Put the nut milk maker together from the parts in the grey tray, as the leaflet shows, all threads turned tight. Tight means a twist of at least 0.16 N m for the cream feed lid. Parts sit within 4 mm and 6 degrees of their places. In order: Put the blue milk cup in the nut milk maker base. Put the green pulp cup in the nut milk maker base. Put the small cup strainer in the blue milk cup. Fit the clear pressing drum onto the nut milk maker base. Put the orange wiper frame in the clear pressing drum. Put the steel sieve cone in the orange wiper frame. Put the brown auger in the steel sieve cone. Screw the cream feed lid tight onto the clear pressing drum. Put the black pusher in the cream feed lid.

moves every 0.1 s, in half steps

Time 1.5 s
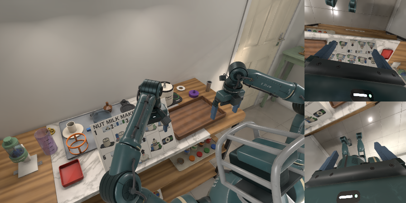C539 R578644404501600500592499539110e646613385 L496644374500600500408500460110e478619307

hold
R500498500 L500498500
R500490500e500490500 L500490500e500490500
R500480500e500478500 L500480500e500478500
R500470500e500468500 L500470500e500468500
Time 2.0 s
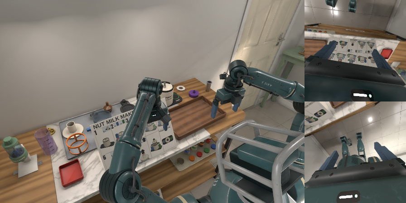C539 R578641404501600500592499539110e646610385 L496641374500600500408500460110e479616307

R500462500e500462500 L500462500e500462500
R500454500e498458499 L500454500e502458501
R500450500e496458500 L500450500e503456502
R500452500e497458501 L500452500e503458502
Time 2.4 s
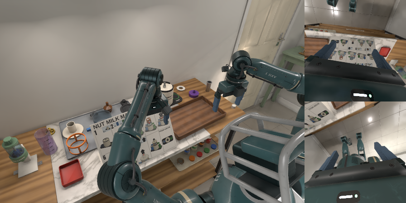C539 R578631404501600500592499539110e645602385 L496631374500600500408500460110e479607308

R500458500e500460500 L500458500e500460500
R500460500e500460500 L500460500e500460500
R500462500e500460500 L500462500e498460499
R500462500e500460500 L500462500e500460500
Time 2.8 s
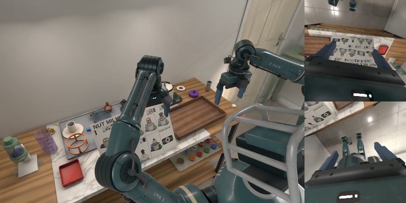C539 R578622404501600500592499539110e645593385 L496622374500600500408500460110e479598308

R500462500e500460500 L500462500e500460500
R500460500e500460500 L500460500e500460500
R500462500e500460500 L500462500e500460500
R500460500e500460500 L500460500e500460500
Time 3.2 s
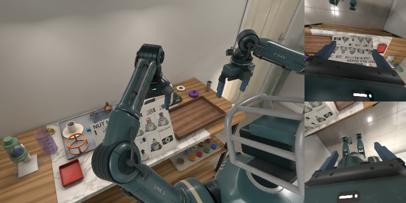C539 R578613404501600500592499539110e645584385 L496613374500600500408500460110e479589308

R500460500e502460501 L500462500e498460499
R500460500e502460501 L500460500e498460499
R500460500e500460500 L500460500e500460500
R500460500e500460500 L500460500e500460500
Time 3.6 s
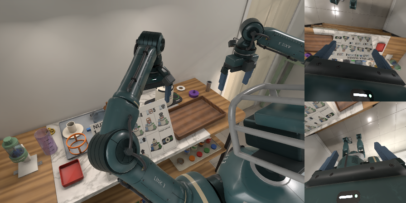C539 R578604404501600500592499539110e645575385 L496605374500600500408500460110e479580308

R500460500e500460500 L500460500e500460500
R500460500e500460500 L500458500e500460500
R500460500e500460500 L500460500e500460500
R500462500e500460500 L500462500e500460500
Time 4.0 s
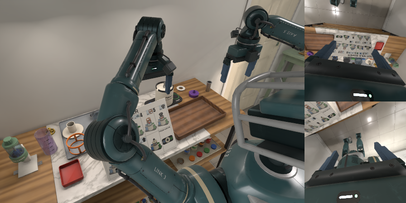C539 R578595404501600500592499539110e645566385 L496595374500600500408500460110e479571308

R500462500e500460500 L500462500e500460500
R500464500e502460501 L500464500e498462499
R500472500e504462500 L500472500e495464497
R500482500e504474500 L500482500e497476498
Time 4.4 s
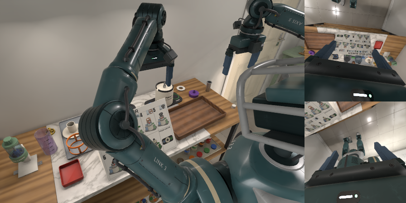C539 R578588404501600500592499539110e646557385 L496588374500600500408500460110e479563307

Re502490501 Le498490499
hold
hold
hold
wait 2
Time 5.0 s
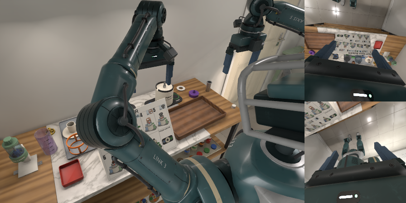C539 R578587404501600500592499539110e646556385 L496587374500600500408500460110e478562307

L499500502
L497500505503500499500
L496502510507500500500
L495502511509498501500
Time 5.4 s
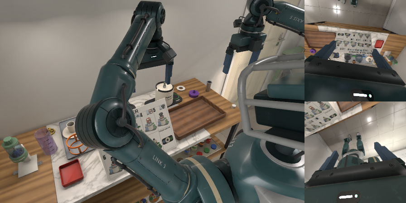C539 R578587404501600500592499539110e646556385 L496587376500600503408501460110e478562307

L494502513509498501500
L492504516509500501500e500500493
L491506518512500500500e501498491
L489504521513500501500e499500490
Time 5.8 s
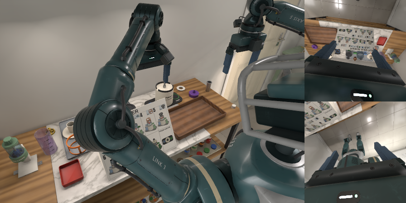C539 R578587404501600500592499539110e646556385 L494588379499599511409504460110e478562306

L488502523516498501500e497502489
L488502528518498502500e496504488
L485504528520500503500e496504488
L483502532521500504500e495506485
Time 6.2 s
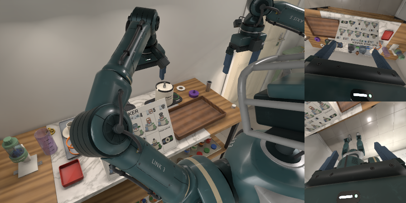C539 R578587404501600500592499539110e646556385 L491589385498597525409508460110e477563303

L482500533524500503500e495506485
L479498534524502503500e493506484
L479496534526502504500e493506484
L477494537527502505500e494506482
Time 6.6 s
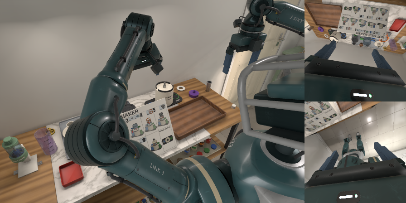C539 R578587404501600500592499539110e646556385 L486589393495590543408513463110e476564300

L477492537529502506500e494506482
L475490536531504507500e493508481
L475486536531504507500e494510480
L475482536532506508500e493510481
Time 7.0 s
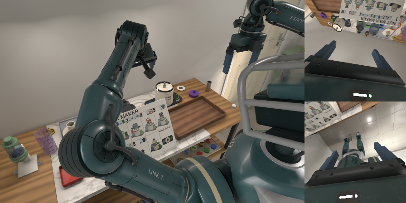C539 R578587404501600500592499539110e646556385 L481586401492578562406515469110e474566296

L478480536534506509500e492510479
L477476533536508510500e492510479
L479474530536508510500e492512479
L483470527538510511500e492514479
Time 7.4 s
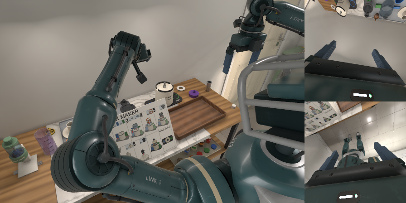C539 R578587404501600500592499539110e646556385 L476581408491557581403515479110e473568292

L487468525537512513500e492514479
L490466520538512514500e492514479
L495464516541512514500e490516478
L499460509541514514500e490518478
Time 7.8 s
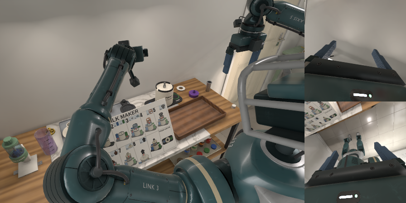C539 R578587404501600500592499539110e646556385 L474573413495530595401508492110e471571287

L505458503540516515500e492518479
L504456493544516516500e490524475
L481450470546510512500e482540461
L443454444543500503500e473562448
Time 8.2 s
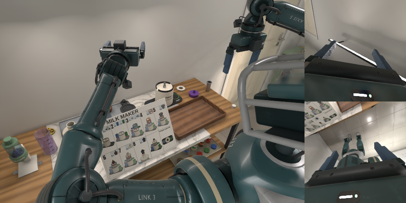C539 R578587404501600500592499539110e646556385 L471563408502497600400499502110e468578281

L422466433535494496500
L423480438531494491500
L436488448528496489500e467592473
L451496461527500491500e468594487
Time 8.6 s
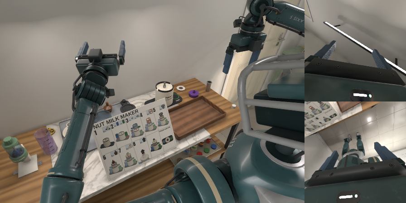C539 R578587404501600500592499539110e646556385 L456559395498474597400505500110e461596272

L470502472526504492500e467596503
L490506486525510494500
L513506501524514496500
L537504513523518500500
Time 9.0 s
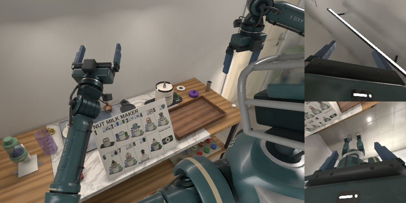C539 R578587404501600500592499539110e646556385 L457561393506457590401508510110e454617276

L559498522521524504500
L581494529520526505500e479558576
L608484531521530511500e481546592
L630482533518534516500e487532600
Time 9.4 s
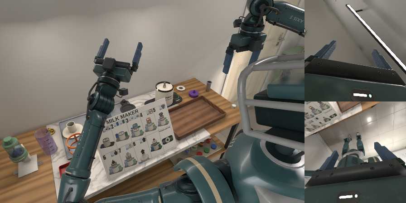C539 R578587404501600500592499539110e646556385 L477559400527444578405498532110e449629293

L652478528517536522500e494512609
L682478521519538530500e498498617
L694482509518538535500e507482615
L702490493516538538500e515462608
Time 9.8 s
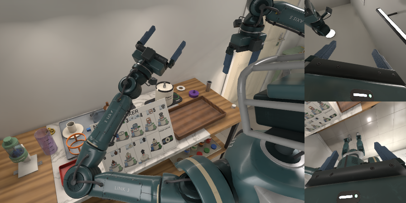C539 R578587404501600500592499539110e646556385 L516554404560445558421473555110e449629317

L704496464515548537500e525456605
L658490424510568522500e526476584
L577474395505578503500e520504555
L509456379510578487500e518520539
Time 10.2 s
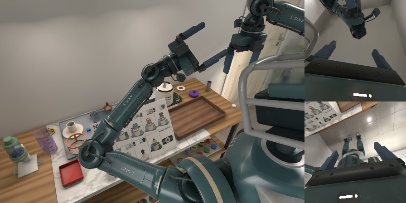C539 R578587404501600500592499539110e646556385 L545550386586451516462460583110e454624336

L467444371517578476500e517524534
L432438371522578464500e518526532
L397440378527576456500e521528534
L362448389532572445500e525528536
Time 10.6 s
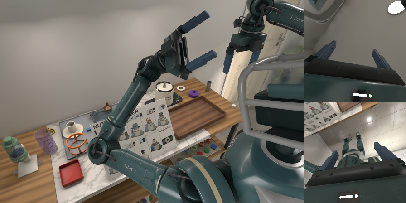C539 R578587404501600500592499539110e646556385 L529538359562433460500449586110e458629343

L330462406533570436500e524532534
L304484428531566427500e523532528
L288510451532560418500e526530530
L301534452542552413500e539518548
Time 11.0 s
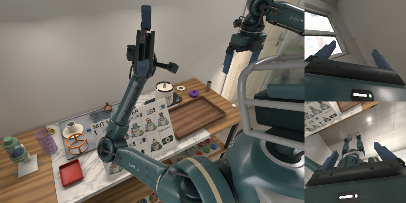C539 R578587404501600500592499539110e646556385 L489536344496432427503427568110e463635350

L379542430558534425500e556486570
L468536407567514445500e568458580
L515536403566504454500e576442578
Re500498500 L525542417561504455500e581434567
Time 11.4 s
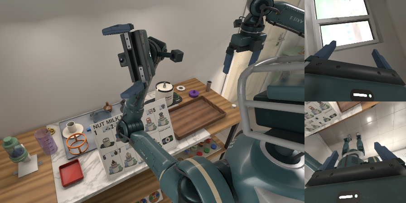C539 R578587404501600500592499539110e646557385 L483544324468482407475407527110e477628366

L526546436556508455500e581432555
L529550450553510455500e585432545
L535550463548514457500e588434536
L536544473543518456500e592432526
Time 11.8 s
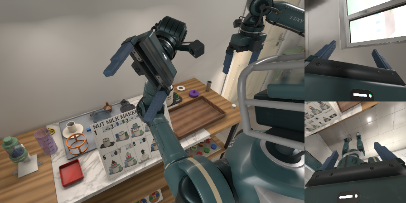C539 R578587404501600500592499539110e646556385 L490555314462530413445416495110e496612376

L522542464542524455500e586426513
L492542448541528457500e566418496
L468542438538530462500e544418482
L455542437531530465500e523424474
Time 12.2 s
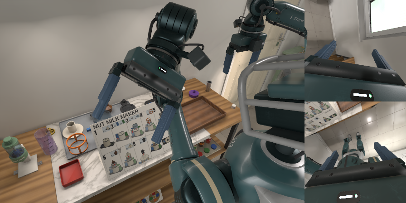C539 R578587404501600500592499539110e646556385 L487564302461566436420441488110e511595376

L447542437518530464500e503434469
L442542431508530460500
L439546427503532457500
L441554428502534459500
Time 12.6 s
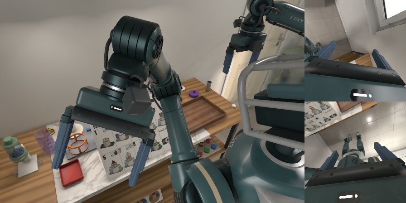C539 R578587404501600500592499539110e646556385 L475574287471581450405470506110e508581368

L447560434504534463500
L450562443506536464500
L453564450508536468500
L456568457508536472500e479466459
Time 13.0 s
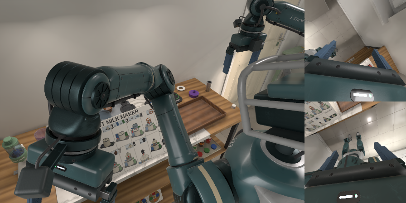C539 R578587404501600500592499539110e646556385 L464588275482591462405495532110e501573359

L460570466509538475500e483468459
L465568473510538476500e482472461
L468568480511536479500e480476460
L468566487512534481500e484480462
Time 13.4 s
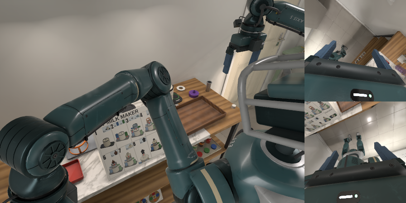C539 R578587404501600500592499539110e646556385 L456604269490596474418507557110e497566350

L472564492512534484500
L476560497513534487500
L477556502512532488500
L478552505511528490500
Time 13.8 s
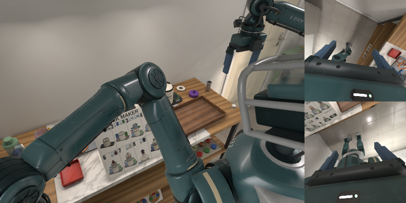C539 R578587404501600500592499539110e646556385 L450617269495599485436509577110e493563342

L481548507511526493500e493486470
L485544509510526495500e496486472
L486540510510524495500e494490475
L488536512509520496500e495492478
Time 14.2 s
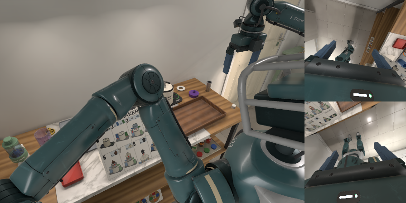C539 R578587404501600500592499539110e646556385 L447626271498600493452505588110e491561336

L488530512507518497500e494494482
L491526511507516497500
L494522510507514497500
L496516507506510499500
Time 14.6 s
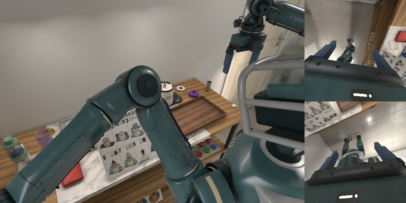C539 R578587404501600500592499539110e646556385 L445632273500600499463501593110e490560332

L497512505503508499500
L497508505503504499500
L498504503502502501500
hold
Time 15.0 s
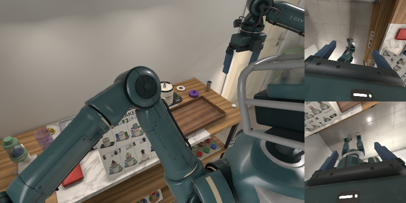C539 R578587404501600500592499539110e646556385 L444633274500600500466500594110e490559331

hold
hold
B501500495
B503501486
B506502477
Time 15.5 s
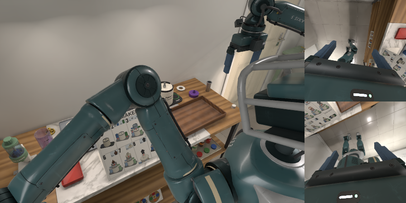C539 R579587404501600500593499537110e647556384 L443633277499600500468500595110e490559333

B509502469
B511502461
B512502453
B513503446
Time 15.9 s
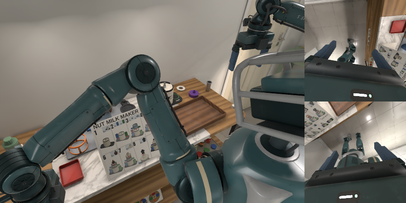C539 R587587408501600500597499526110e652556380 L437633297500600500479500598110e490559348

B515503440
B517503434
B519503429
B520504425
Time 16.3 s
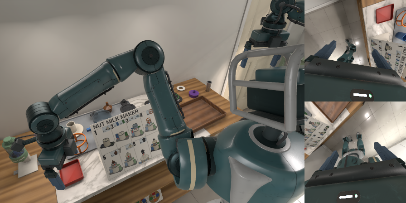C539 R602587412501600500600499506110e660556371 L433633333500600500499500600110e494559372

B520504423
B520503421
B521503420
L502500500 B521504420
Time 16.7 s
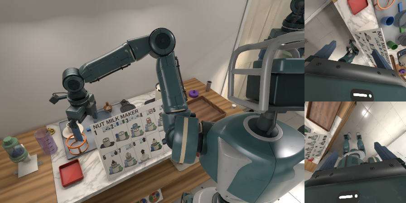C539 R620587412501600500598499482110e666556359 L437633377500600500523500597110e506559400

B520504421
B520503423
B519503426
B518503430
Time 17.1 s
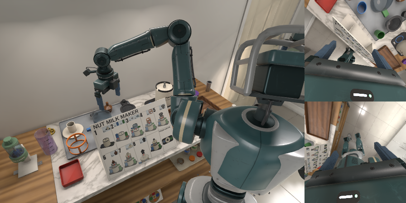C539 R637587409500600499591499459110e670556346 L451634418500600500545500589110e524559424

B517503435
B515503441
B513503447
B512503454
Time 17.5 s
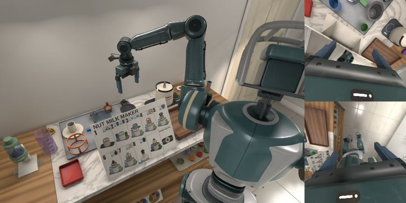C539 R650587403500600499582499443110e670556336 L469634446500600500561500579110e541560439

B510502462
B508502470
B505501479
B503501488
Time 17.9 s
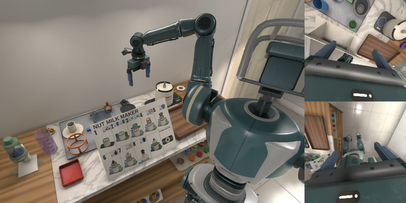C539 R656587400500600499576499435110e670556330 L480634460500600500568500573110e551559445

hold
hold
hold
hold
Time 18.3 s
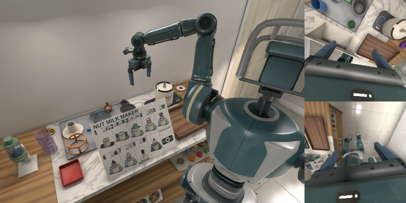C539 R656587399500600499576499435110e670556330 L480634461500600500569500572110e552559446

hold
E503500
E520503
E548507
E581511
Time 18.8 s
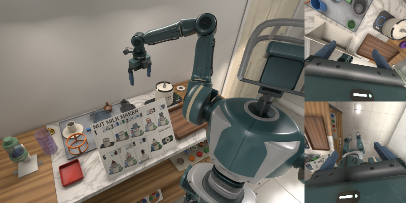C539 R656587399500600499576499435110e670556330 L480634461500600500569500572110e552559446

E611515
E633518
E645520
E646520
